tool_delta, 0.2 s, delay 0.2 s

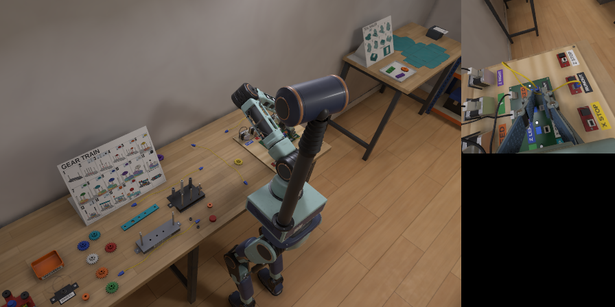R 475 1329 1534, 39 85 36, 67 0 -74, 18. Base. Camera 1384, 7 71 70, 100 -9 0

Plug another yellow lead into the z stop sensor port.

R483505448500494500514 B500500500
